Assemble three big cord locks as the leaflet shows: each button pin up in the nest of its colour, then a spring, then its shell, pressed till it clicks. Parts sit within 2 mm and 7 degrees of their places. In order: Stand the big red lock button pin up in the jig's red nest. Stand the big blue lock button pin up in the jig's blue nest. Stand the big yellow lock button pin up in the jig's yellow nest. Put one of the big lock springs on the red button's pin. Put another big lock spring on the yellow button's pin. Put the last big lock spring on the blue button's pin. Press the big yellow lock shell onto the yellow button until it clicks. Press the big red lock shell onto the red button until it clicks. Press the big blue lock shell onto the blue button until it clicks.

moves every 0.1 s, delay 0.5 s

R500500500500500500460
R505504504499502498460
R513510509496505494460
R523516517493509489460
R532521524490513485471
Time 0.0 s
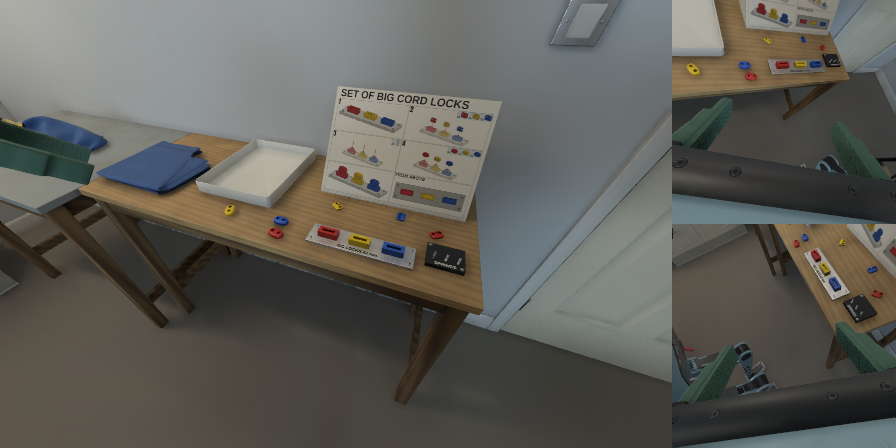C541 R570535276433565535551505586110e644535199 L428534314563564544568482429110e365564258 E505542

R538523528487515483500
R541523530484517483500e495521555
R542523531483518484500
R541521531484517484500e490506543
R541521531484517486500e491496533
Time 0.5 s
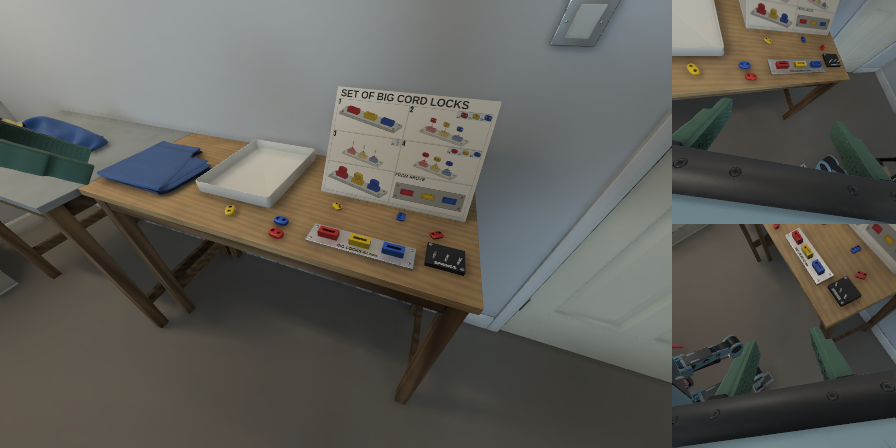C541 R579542283448578536562505578043e645541209 L428534314563564544568482429110e365564258 E505542

R541520531483517488500e491488528
R541520530483517489500e490487527
R539520530484517491500e489481527
R538523528485516492500e488482526
R537526526487515493500e486489527
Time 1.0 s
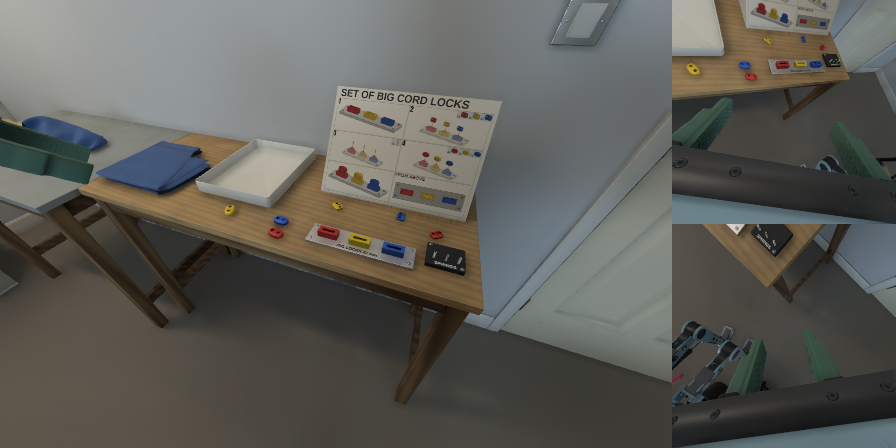C541 R601554300483597520584504554042e640546234 L428534314563564544568482429110e365564258 E505542

R532533523489513495500e487493523
R525541518491511497500e488496520
R518544513494508498500e491502515
R511545508496504498500e494509510
R507539504498502499500e497513507
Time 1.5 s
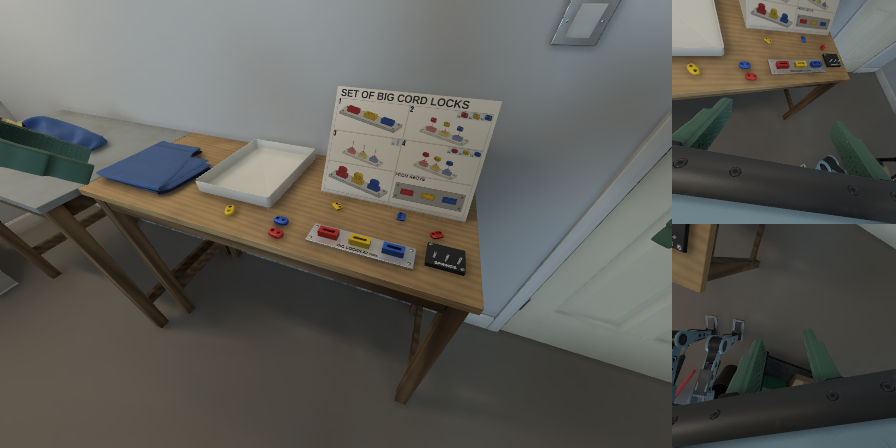C541 R622566316500600492597502525042e634539249 L428534314563564544568482429110e365564258 E505542

R505528503499502499500e498509504
R503516502
R501506501
hold
hold
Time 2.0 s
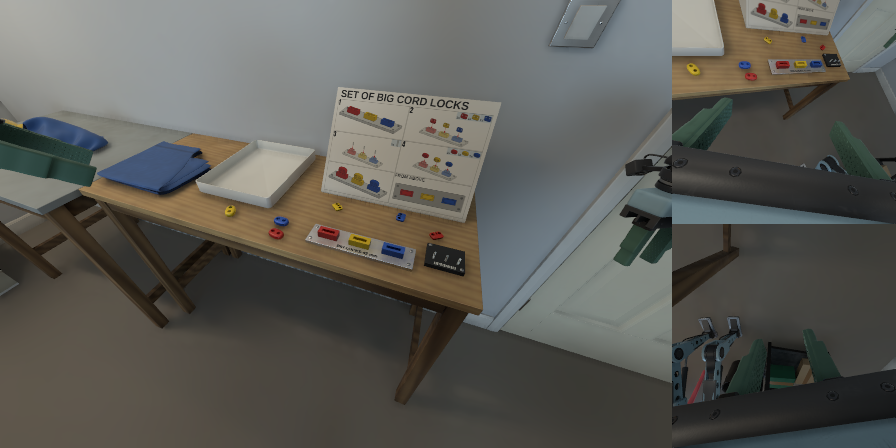C541 R631589322502598480599500512042e629542256 L428535314563564544568482429110e365564258 E505542

hold
B502503501
B504508504
B506514506
B509519508
B511524510
B513528512
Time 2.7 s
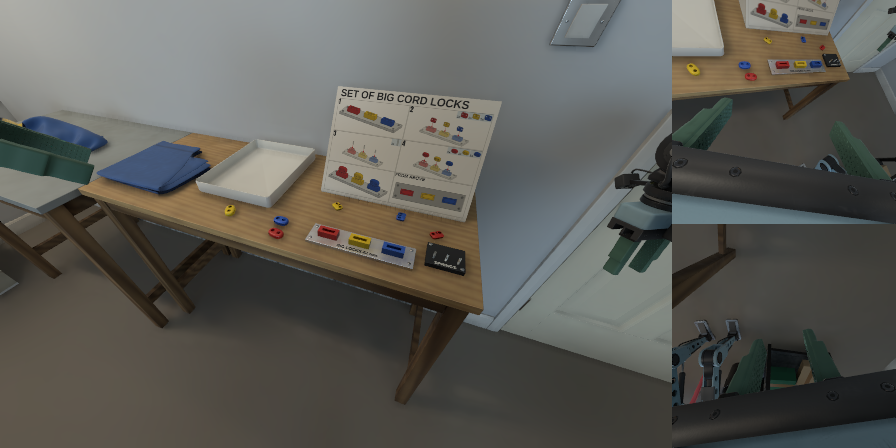C541 R631593323502598480599500511042e628542257 L428534314563564544568482429110e365564258 E505542

B514531513
B516533515
B516535515
B516536515
B516536515
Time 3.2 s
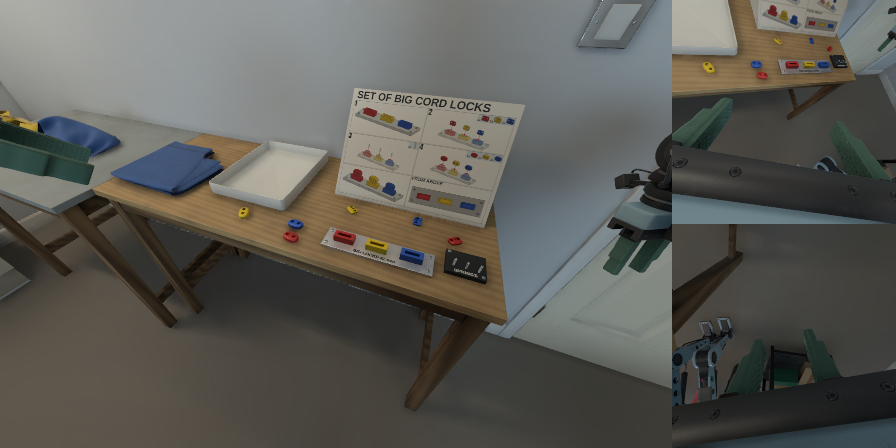C541 R631593323502598480599500511042e626542258 L428534314563564544568482429110e363564258 E505542

B516534515
B516532515
B514530513
B512527512
B510523510
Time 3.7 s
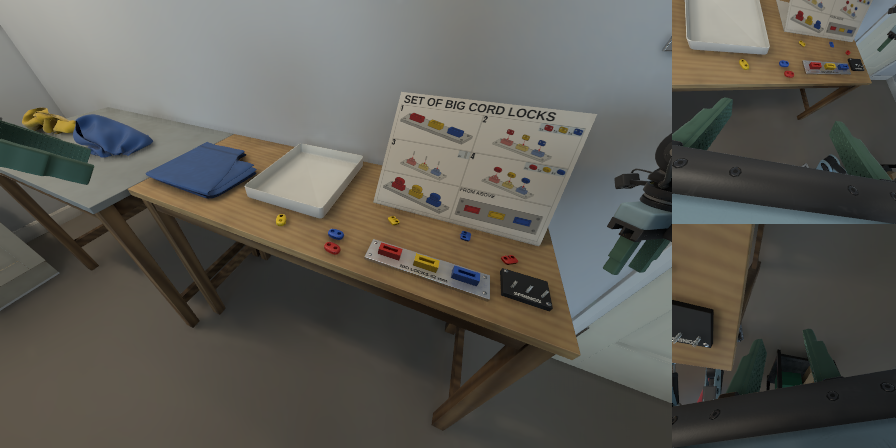C541 R631592323503598480599500511042e626542259 L428534314563564544568482429110e363564258 E505542

B509518508
B507513505
B504507503
hold
hold
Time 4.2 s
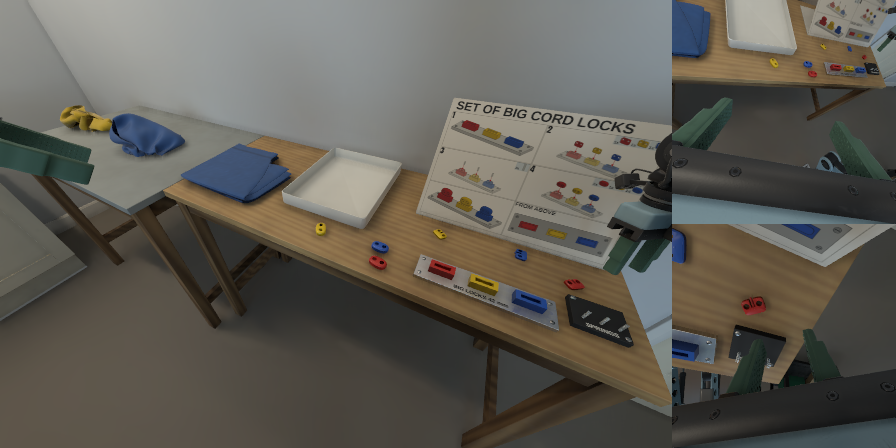C541 R632592323503598479599500511042e628542258 L428534314563564544568482429110e364564258 E505542

hold
hold
hold
hold
hold
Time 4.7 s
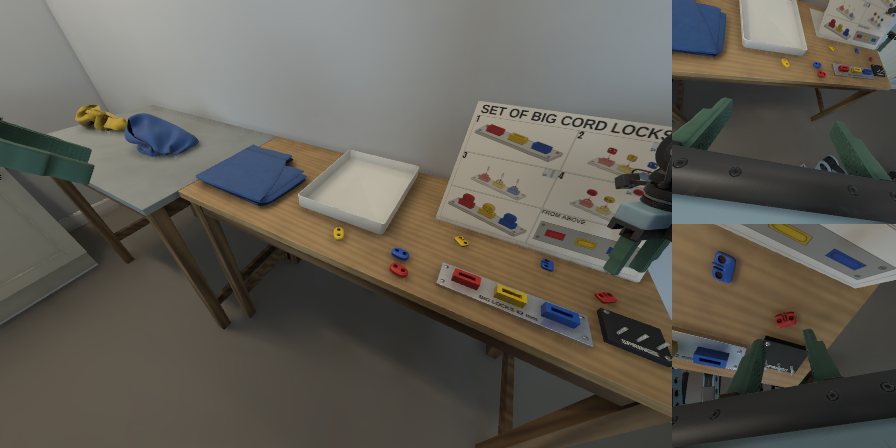C541 R632592323503598480599500511042e629542257 L428534314563564544568482429110e365564258 E505542

E496500
E478499
E447498
E413497
E385497
E371496
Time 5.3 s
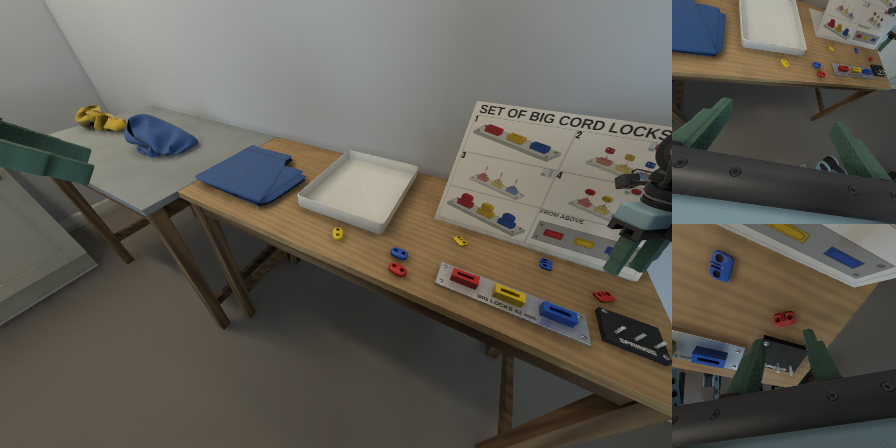C541 R631592323503598480599500511042e628542257 L428534314563564544568482429110e365564258 E505542

E372496
E389497
E419498
hold
hold
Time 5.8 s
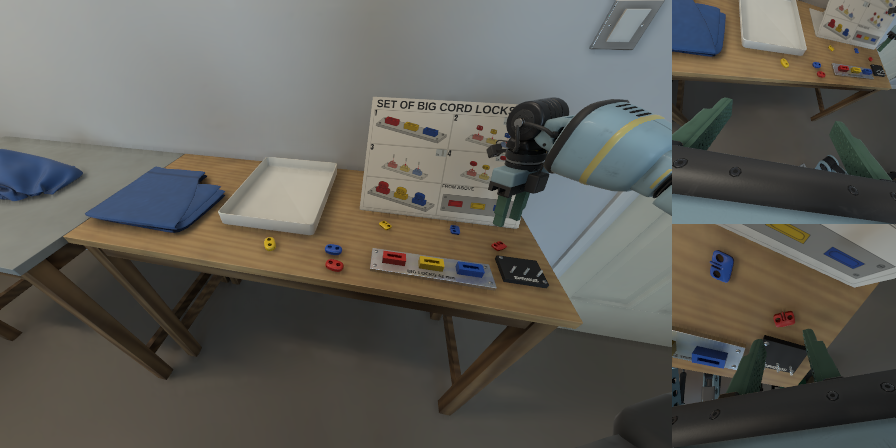C540 R576593372511598483584500554042e602543311 L397535273537564567593482467110e366564195 E479541

hold
hold
hold
hold
hold
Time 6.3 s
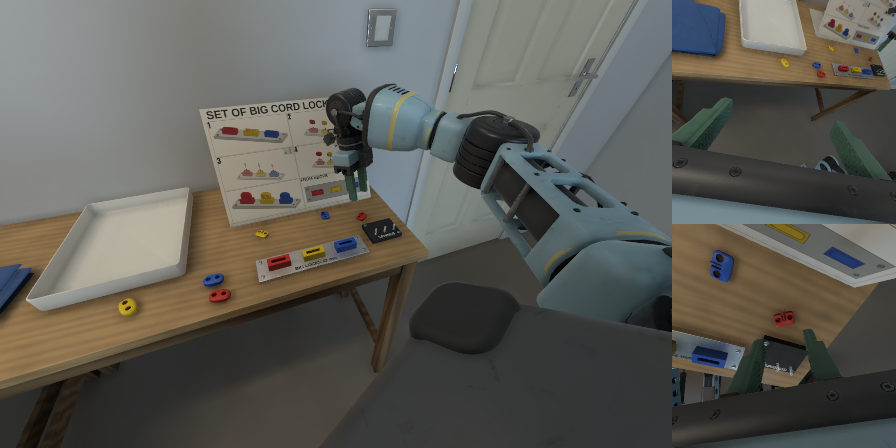C540 R510593390517598489555500584042e560543346 L388535227506564576598482507110e391564143 E455540

R494498503
R489496505
R488501505500499500500
R491506504
R496506503
R499502501
hold
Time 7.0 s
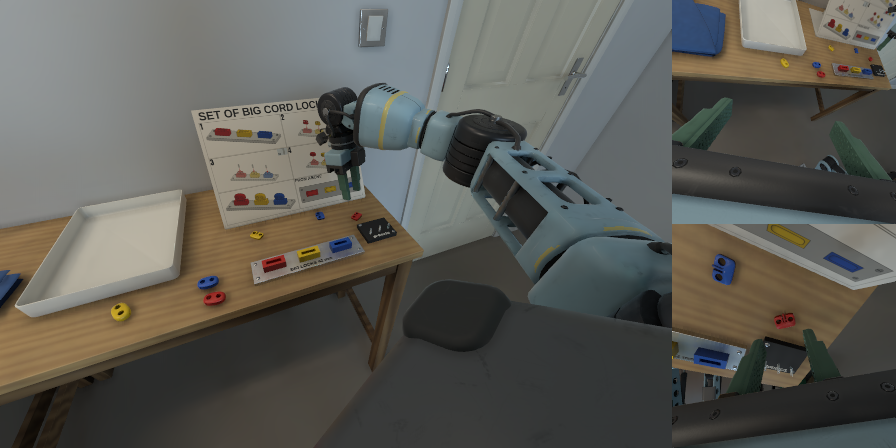C540 R507592391517598489554500584042e556543346 L388535227506564576598482508110e392564142 E454540

hold
R495506506500501500500
R491514510
R502524501500501500500
R516530490
R521527488
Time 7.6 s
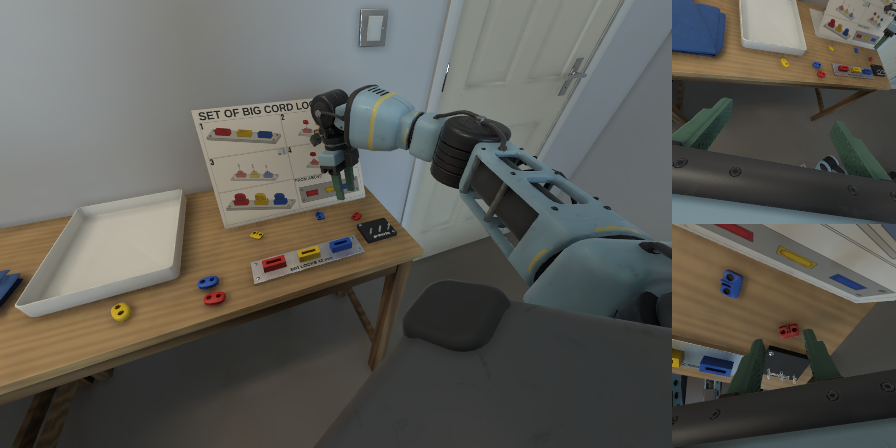C540 R505594392518598489554500584042e552543346 L388535227506564576598482508110e392564142 E454540

R516520490
R508513494
R504507497
R502503499
R501502500
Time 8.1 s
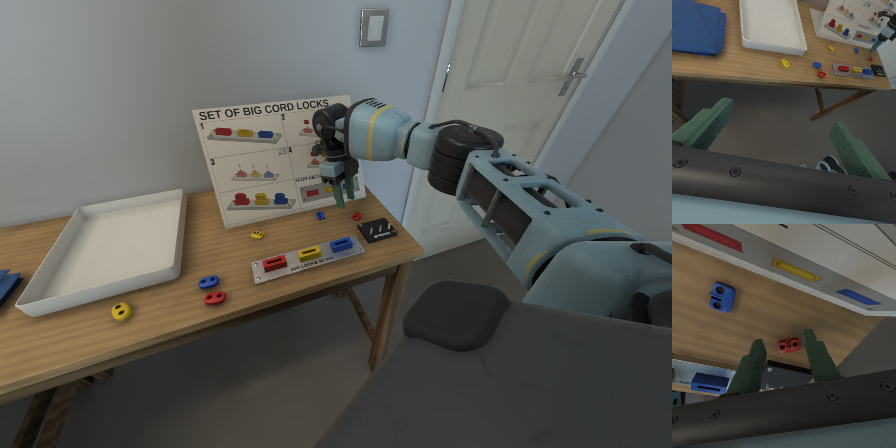C540 R507605392518598489555500584042e556548346 L388535227506564576598482508110e392564142 E454540

R500501500500500500460
R500500500500500500460
R500500500500500500460
hold
hold
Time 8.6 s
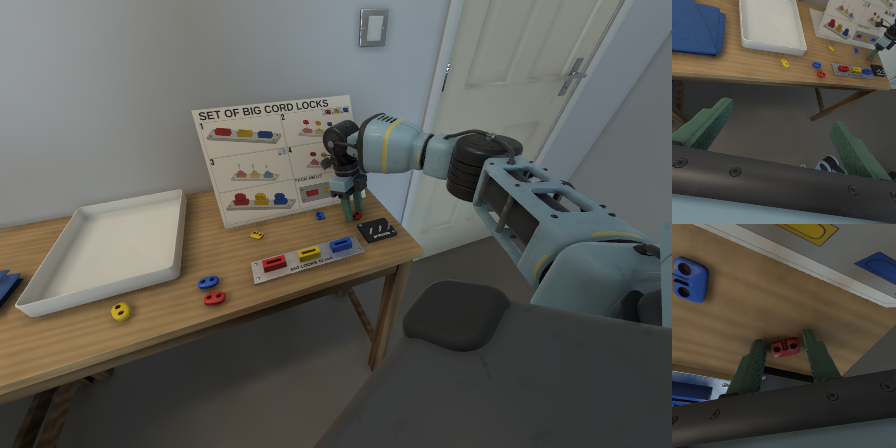C540 R511610390517598489555500584042e560550346 L388535227506564576598482508110e392564142 E454540

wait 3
R498496501
R494488504
R484468510
R476452514
R478462504503502504500
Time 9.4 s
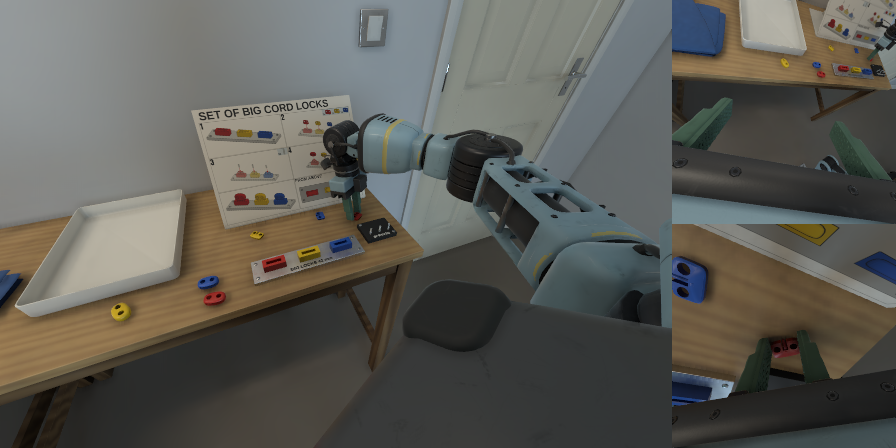C540 R511610389517598489555500584030e560550346 L388535227506564576598482508110e392564142 E454540

R484484491506505508500
R487497482510507512500
R483499477512509516500
R479499473514510517500
R477499471515510518500e536500494
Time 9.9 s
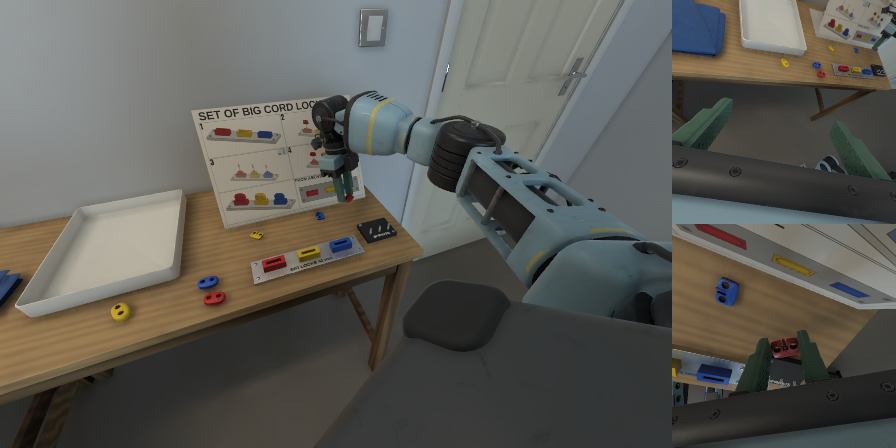C540 R502594393515598490556500583030e552544346 L388535227506564576598482508110e392564142 E454540

R477501469517511518500e532501493
R477501468519511518500
R475501467521511518500
R475500467521510517500
R475500467522510516500
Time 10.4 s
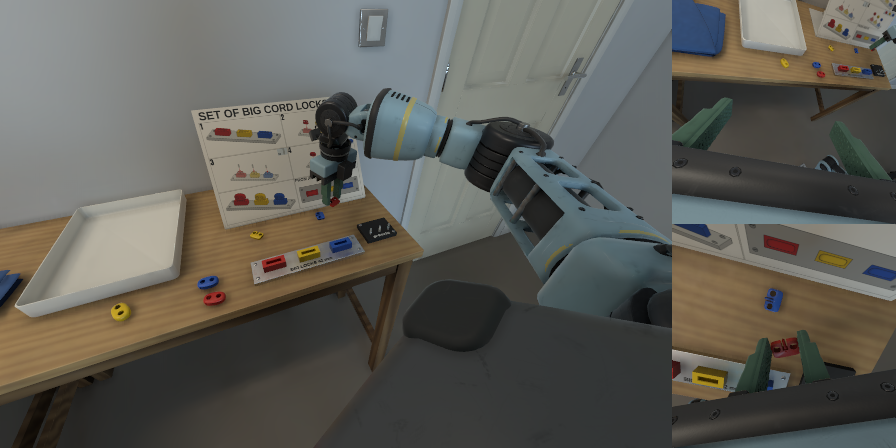C540 R492593380487598514569499572030e572545344 L388535227506564576598482508110e392564142 E454540

R475500468523510515500
R480499475519508513500
R487499485512505508500
R492500491508503504500
R494500493507502503500e487503502
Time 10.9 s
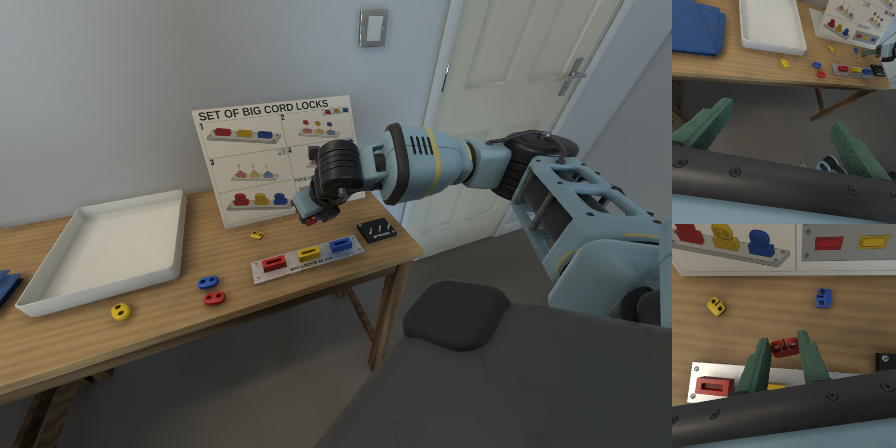C540 R479593362464576554583499556030e576550343 L388535227506564576598482508110e392565142 E454540

R494501492506502503500e484498502
R493500492506502503500e481490503
R492500490506502504500e474475504
R493500490506502504500e467461503
R493501490508503503500e454452499
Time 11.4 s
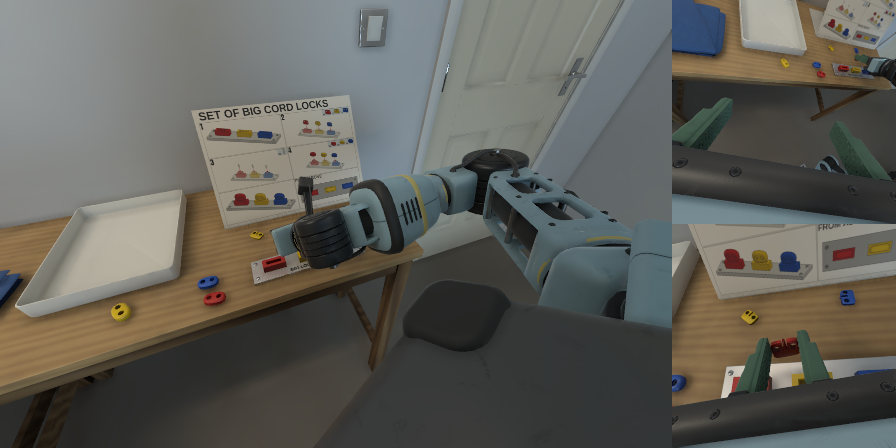C540 R472593353460555573588499548030e564556345 L388535227506564576598482508110e392564142 E454540

R491502488511505504500e441459493
R489502486513506505500e436475487
R490504486512505505500e445494485
R491506488510504504500e457505486
R494506492507502503500e472507490
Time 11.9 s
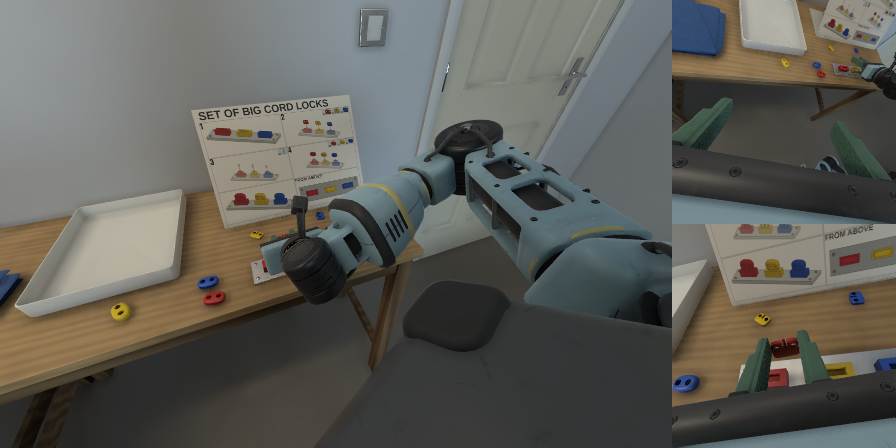C540 R468593347459542581589500545030e548540346 L388534226506564576598482508110e392564142 E454540

Re489503496
hold
hold
hold
R501502499
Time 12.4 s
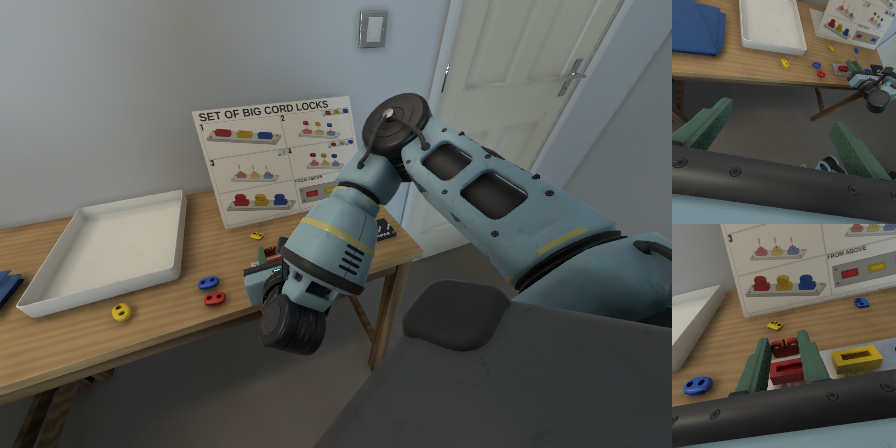C540 R463596341463521591593500538030e521536339 L388535227506564576598482508110e392565142 E454540

R501504499
R502506500e497499499
R502506500e495497498
R501505499
R500505499
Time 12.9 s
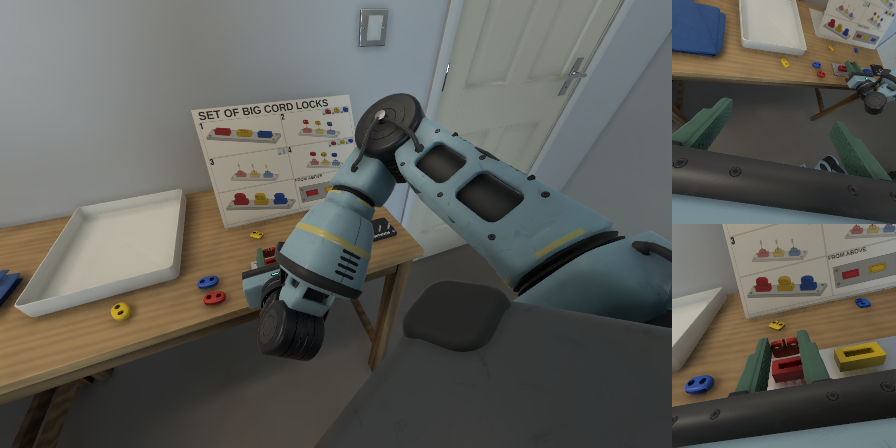C540 R464595341463520591593500538030e521536338 L388535226506564576598482508110e392564142 E454540

R500504500
R500505500
R500504500e496499498
R500504500
R500504499499499499500
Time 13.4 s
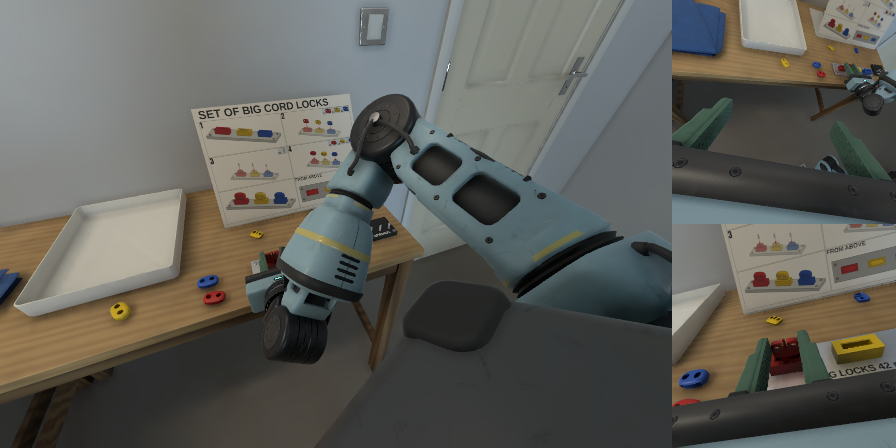C540 R464598340463520591593500538030e519536338 L388534226506564576598482508110e392564142 E454540

R500503499
hold
R500500499500500500500
hold
hold
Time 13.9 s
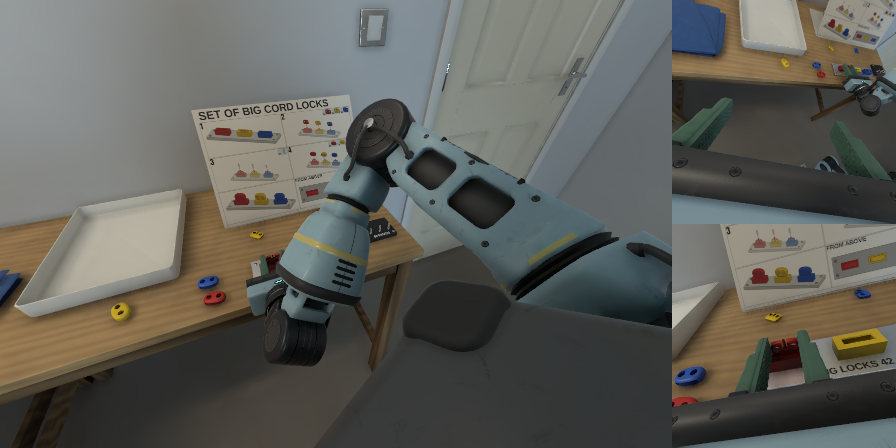C540 R464600341463521591593500538030e518537337 L388535226506564576598482508110e392564142 E454540

R500500499500500500512
hold
hold
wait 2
R501497499
R502493497
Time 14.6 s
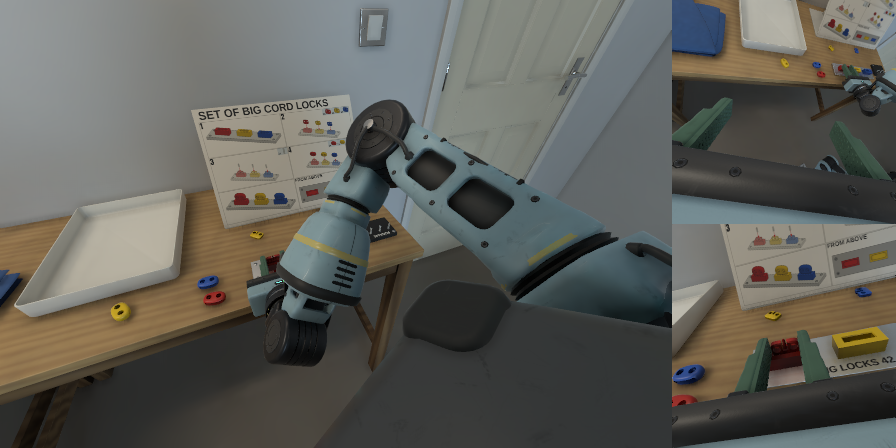C540 R464601341463521591593499538042e518537337 L388535226506564576598482508110e392564142 E454540

R502487496
R502483497499500500500
R503482502498499499500e512481502
R505482511495500498494e520477504
R509484522487505496500e534475507
R511488529480510495500
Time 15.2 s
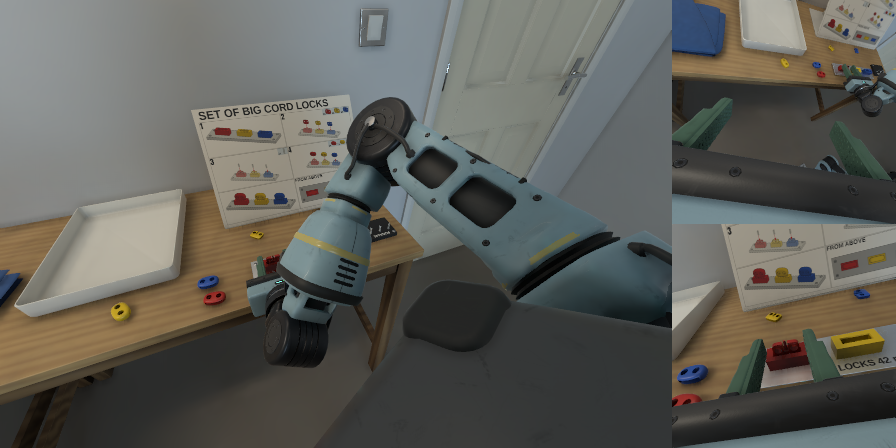C540 R465597339463521591593499538042e519535337 L388535226506564576598482508110e392564142 E454540

R512493532475513495500
R513498533473513495500e546497508
R515499537473509496500e550508508
R518500541476503496500e550507505
R521500543483491496500e553507501
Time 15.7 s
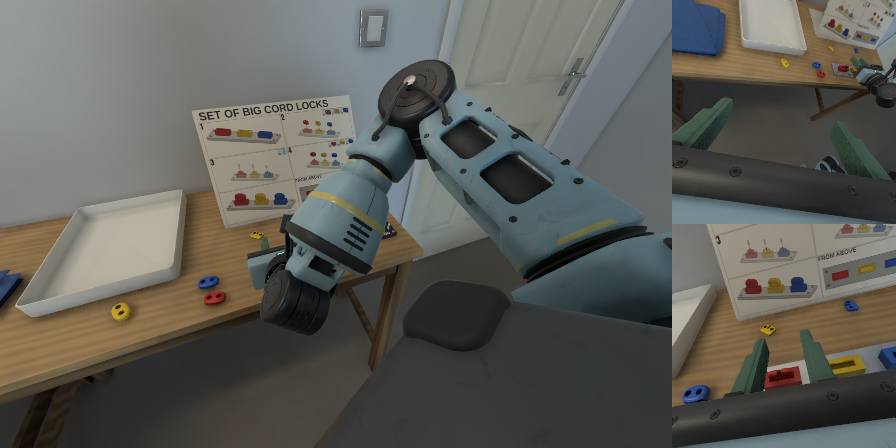C540 R468589348471539587595501531036e533524341 L388535227506564576598482508110e392565142 E454540

R521499542490480497500e556518499
R521500540494475496500
R520502537495473495500
R517506532495474495500
R514511526494477494500
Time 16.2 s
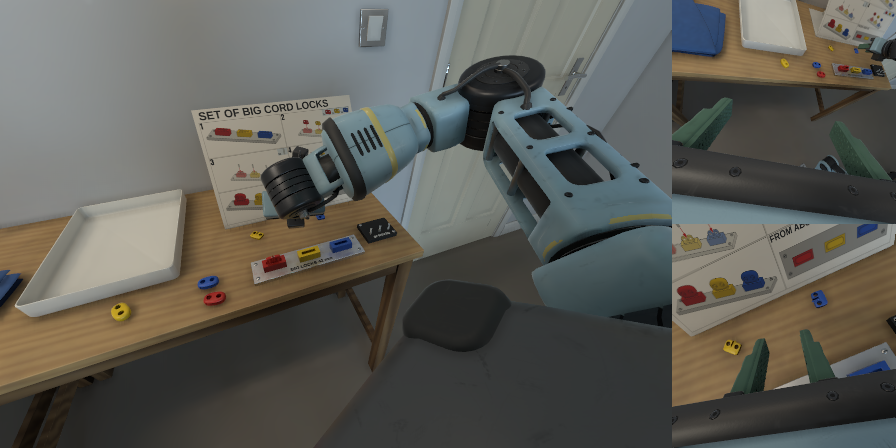C540 R477588369483576563597503523036e560526344 L388535227506564576598482508110e392564142 E454540

R510515518495485495500
R505517510497493497500
R502512504499497498500
R500504501
hold
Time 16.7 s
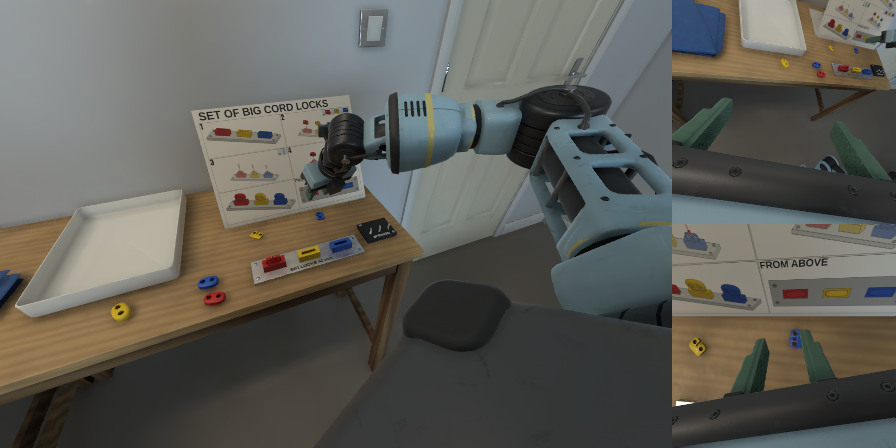C540 R487591388466585541577500564036e578533342 L388535227506564576598482508110e392564142 E454540

hold
hold
B500501499
B502504498
B503507496
B504511494
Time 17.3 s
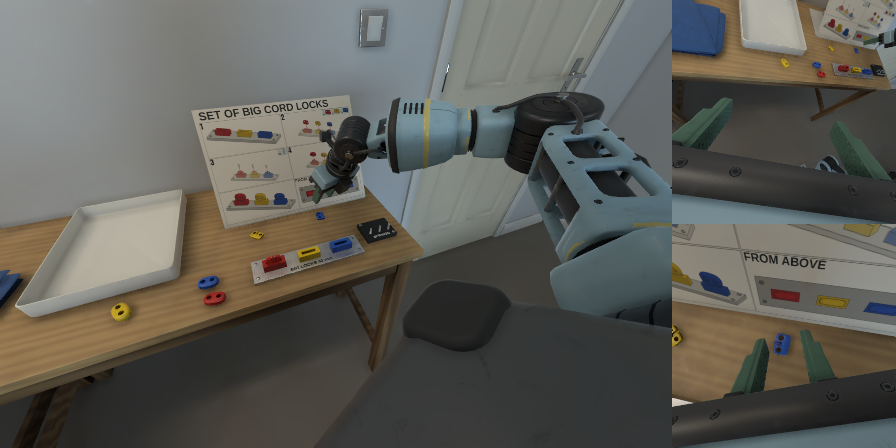C540 R488596391466587536572500569036e578534342 L388535227506564576598482508110e392564142 E454540

B505514492
B507517490
B508519489
B509522488
B510524486
B511527484
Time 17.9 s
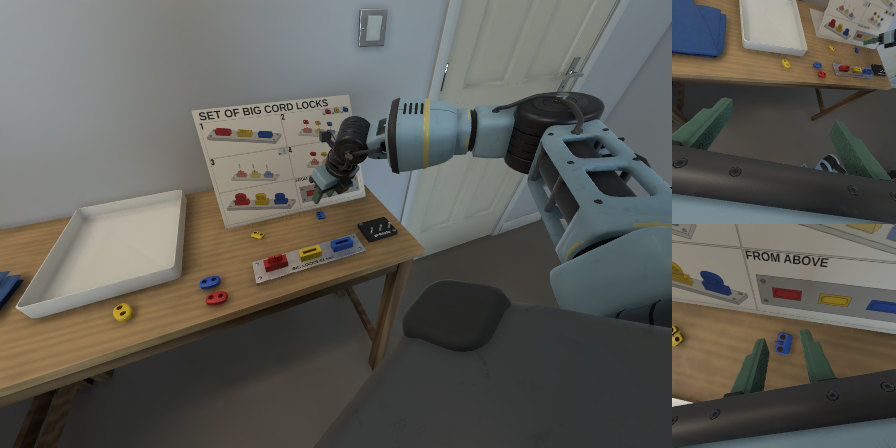C540 R488596390466587536572500569036e577534342 L388535227506564576598482508110e391564142 E454540

B512529483
B513531482
B513533481
B514534480
B515535480
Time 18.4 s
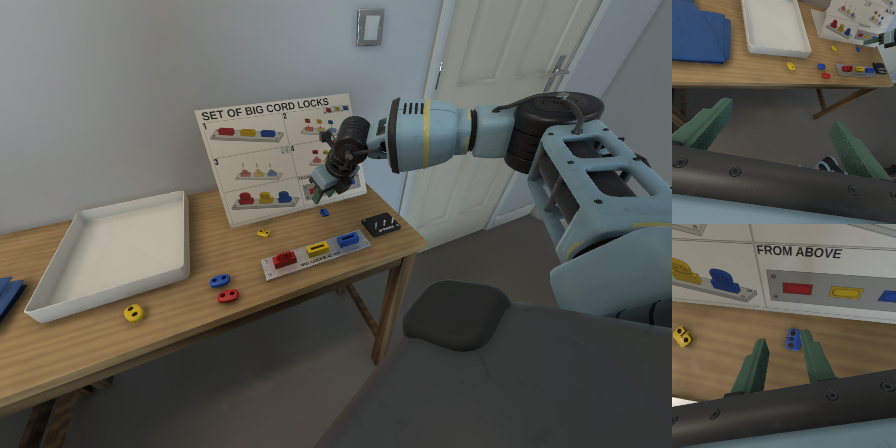C540 R488596391466587536572500569036e577534341 L388535227506564576598482508110e390564142 E454540

B515537479
B515538478
B515538478
B516538478
B516538478
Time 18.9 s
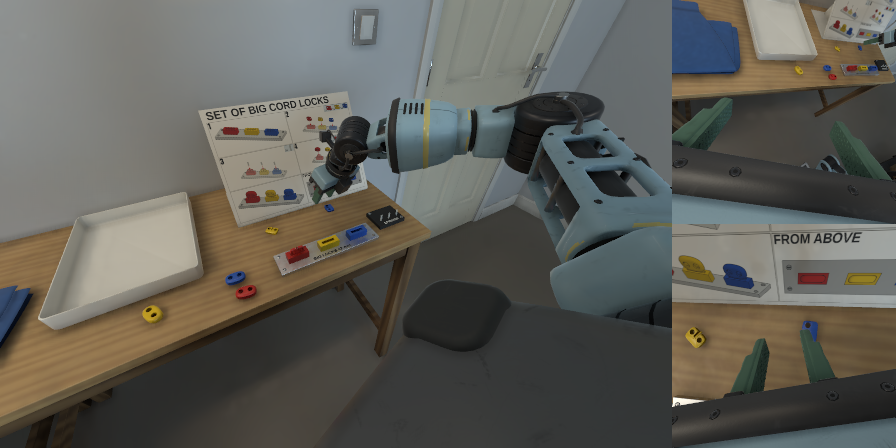C540 R488595391466587536573500569036e577534341 L388535227506564576598482508110e389564143 E454540

B516538478
B516538478
B515537478
B515536479
B514535480
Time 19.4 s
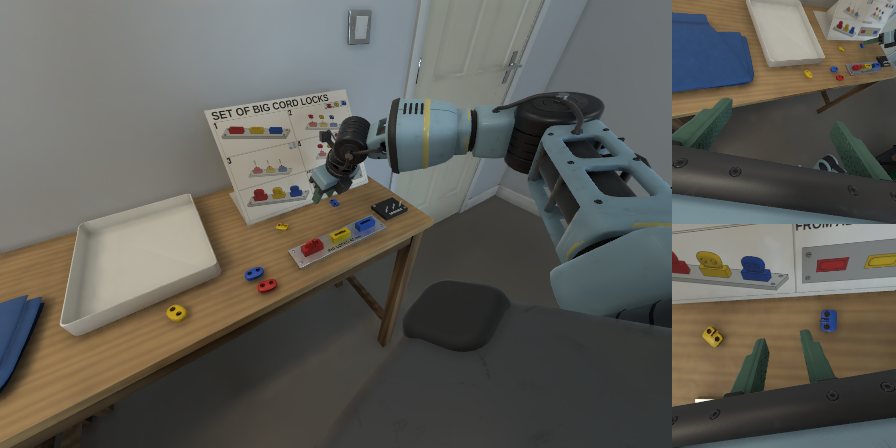C540 R488595391466587536573500569036e577534341 L388535227506564576598482508110e389564142 E454540

B514533481
B513531482
B512530483
B511528484
B510525485
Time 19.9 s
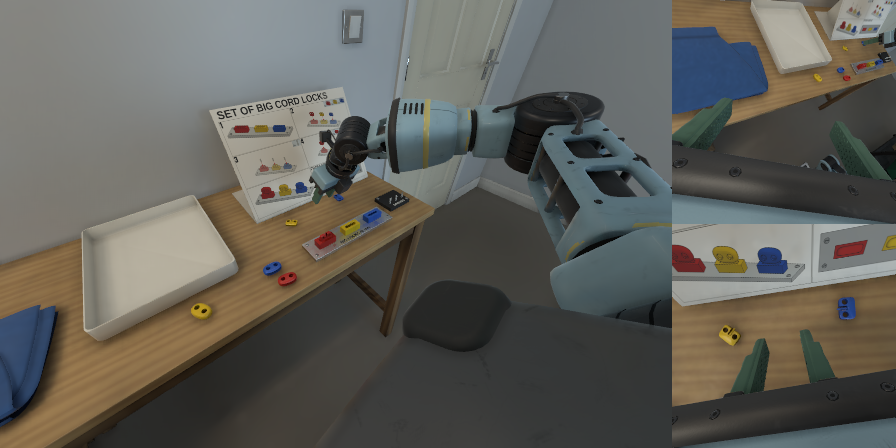C540 R488596391466587536573500569036e577534341 L388535227506564576598482508110e390564142 E454540

B509522487
B508520488
B507518490
B506515492
B505511493
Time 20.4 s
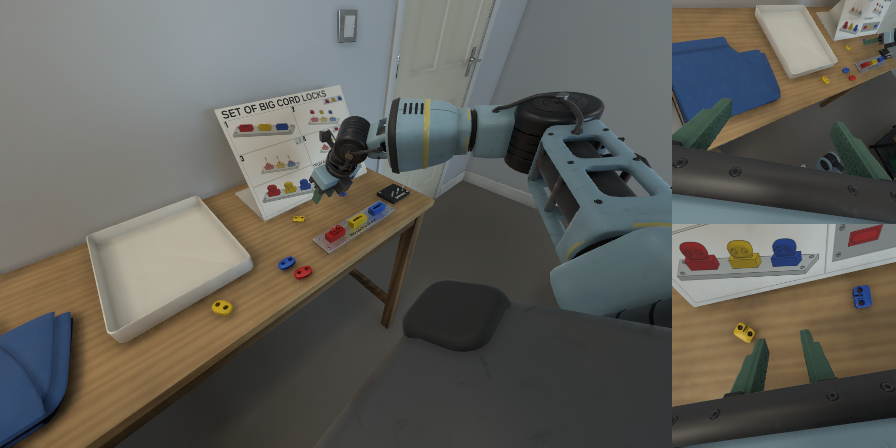C540 R488595391466587536573500569036e577534342 L388535227506564576598482508110e391564143 E454540

B503508495
B502505497
hold
hold
hold
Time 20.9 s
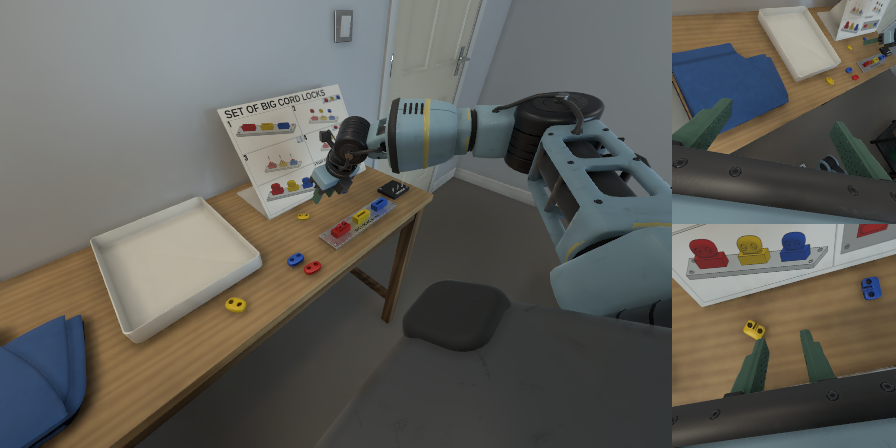C540 R488595391466587536573500569036e578534342 L388535227506564576598482508110e392564143 E454540

hold
hold
R504501509
R509503519
R513505528
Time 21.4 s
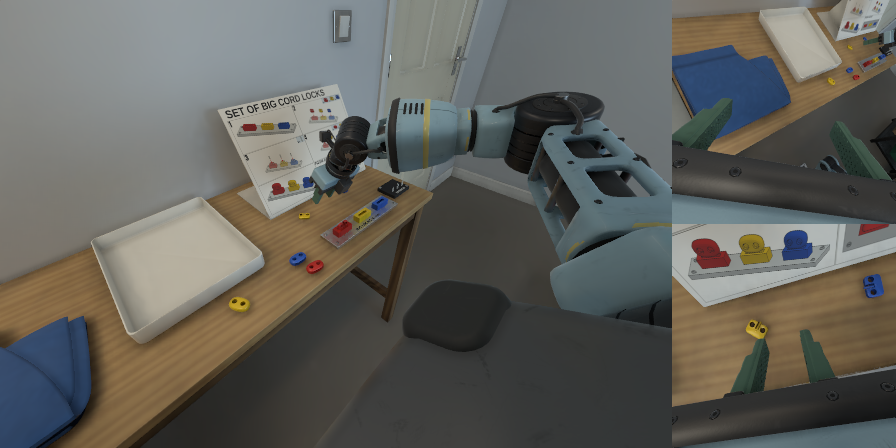C540 R488596391466587536573500569036e578534342 L388535227506564576598482508110e392564142 E454540

R516505536
R518506541
R519506543
R518506541
R516506536
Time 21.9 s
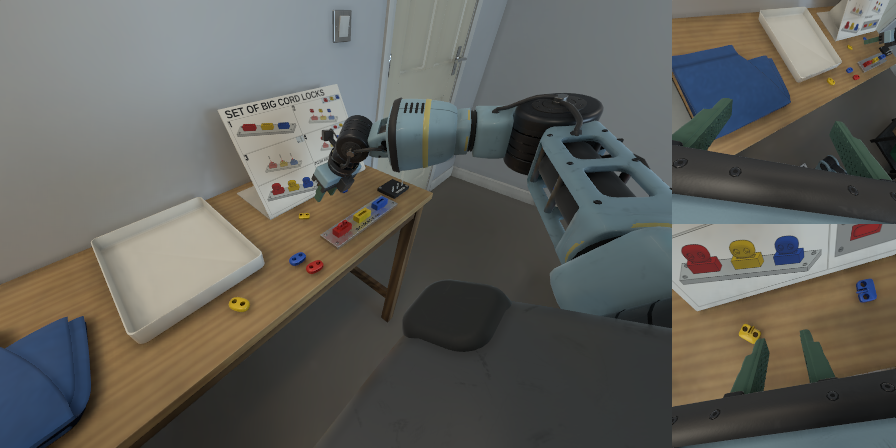C540 R490596396466587536573500569036e577536343 L388535227506564576598482508110e392564142 E454540

R512507527
R508508517501501500500
R504506508
hold
R500500500
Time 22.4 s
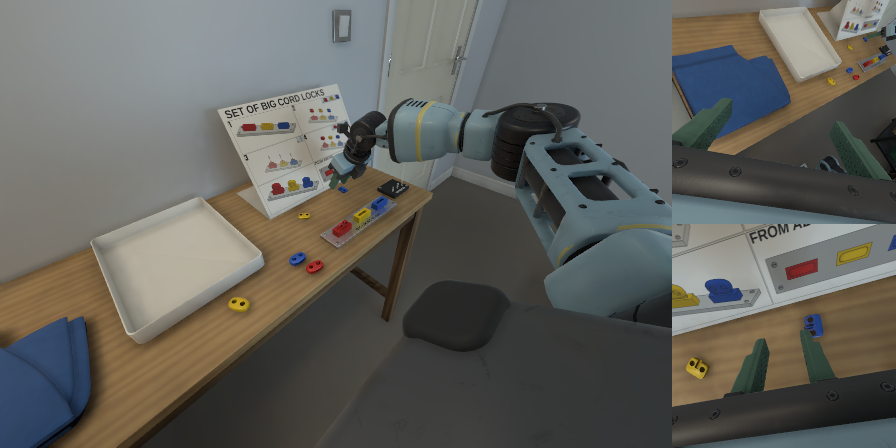C540 R500600418466587536572500569036e571540344 L388535227506564576598482508110e392564142 E454540

hold
R500501500
R498506499e497499501
R496512499500501500500e495501501
R497514499e496504501
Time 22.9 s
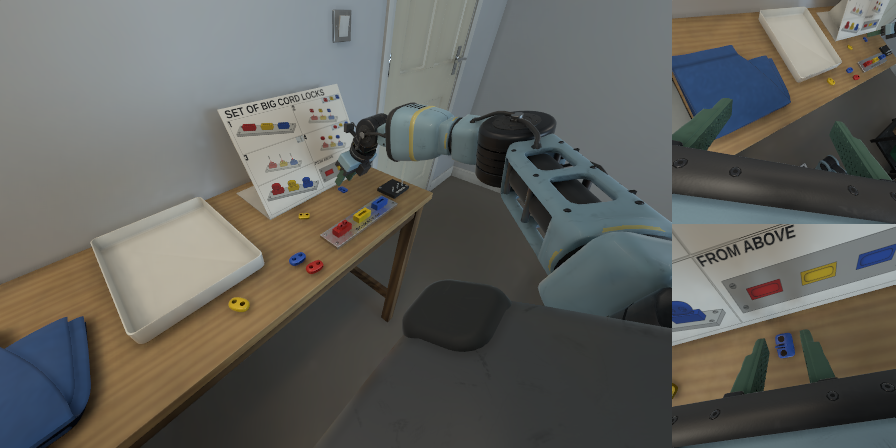C540 R503602425466586537573500568036e569542345 L388535227506564576598482508110e392564142 E454540

R500514500e497506501
R500510500e496503502
R500506500e499502500
R500502500
R500502500
hold
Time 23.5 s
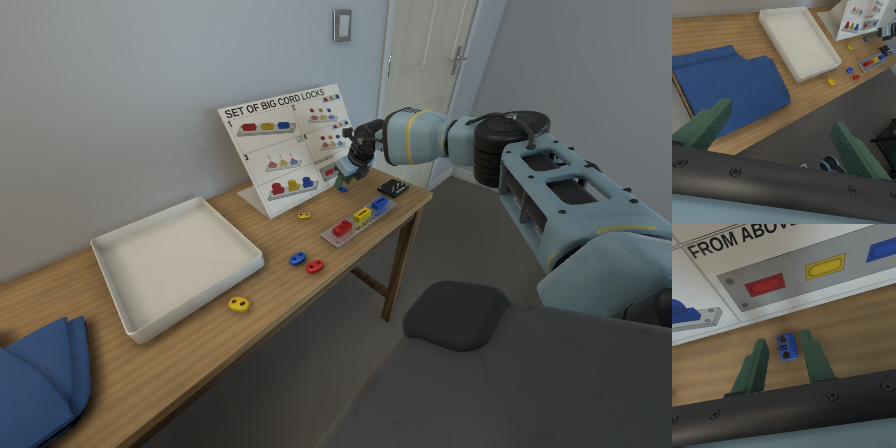C540 R502607424466587537574500568036e567543345 L388535227506564576598482508110e392564142 E454540

R500502500499500499464
hold
R501502500500500500500
hold
hold
hold
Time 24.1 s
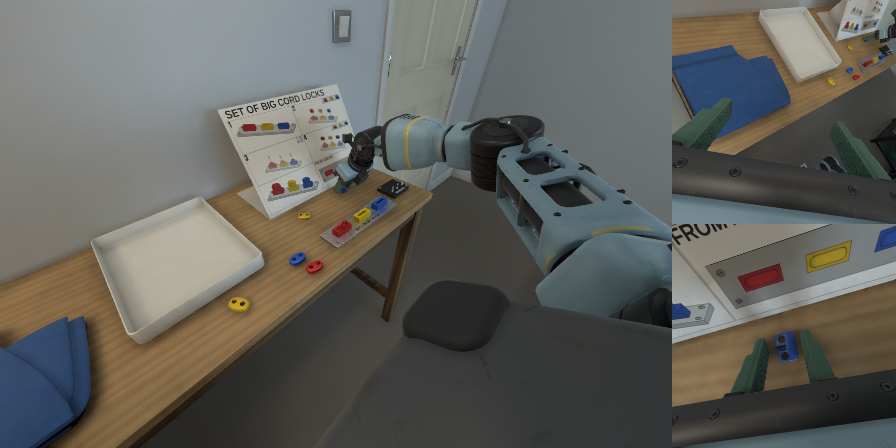C540 R501610425466586537574500568036e566544345 L388535227506564576598482508110e392564142 E454540

R500497500
R500492500
R500484500
R501480499
R507486494500499500500
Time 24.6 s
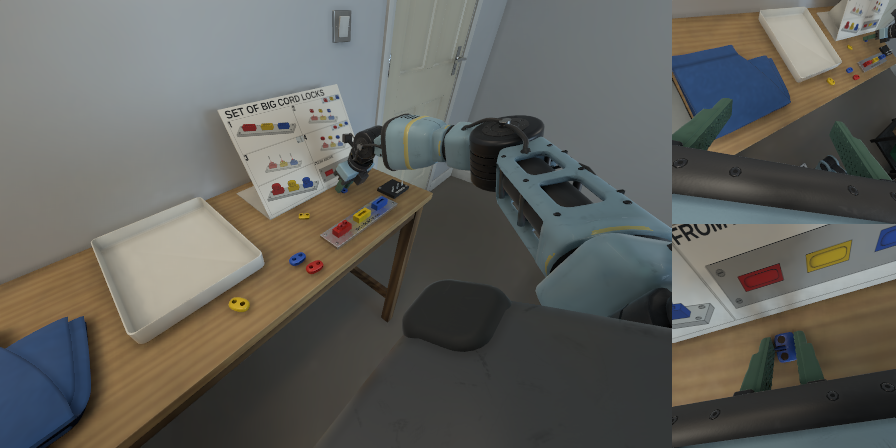C540 R501610425466587537574500568023e567544345 L388535227506564576598482508110e392564142 E454540

R515497488500498500500
R522501483500497500500
R524502480500497500500
R520504483500498500500
R513507488499498500500
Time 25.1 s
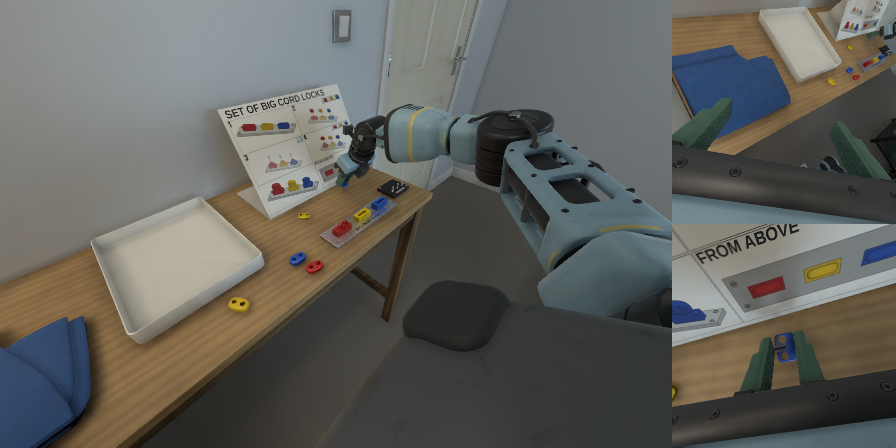C540 R503603423466587537573500568023e570541345 L388535227506564576598482508110e392564142 E454540

R506506494
hold
hold
hold
R500506501
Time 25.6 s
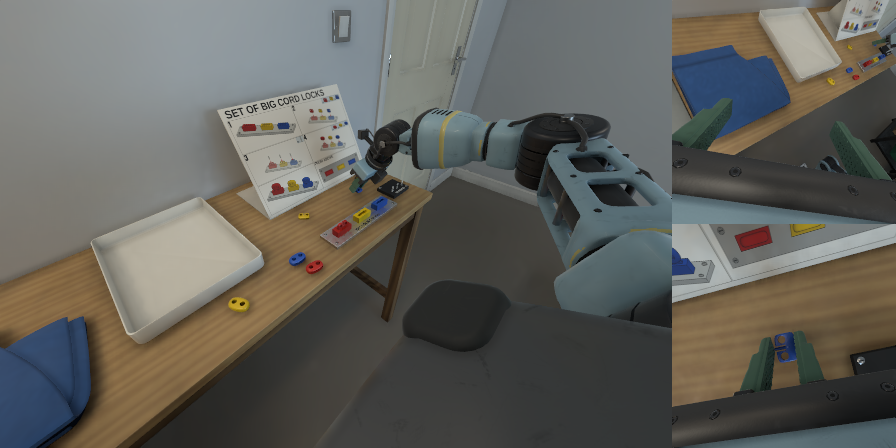C540 R513604415464587535570500571023e585541340 L388535227506564576598482508110e392564142 E454540

R500511501
R500511500
R500507500
R500505500
R500504500
hold
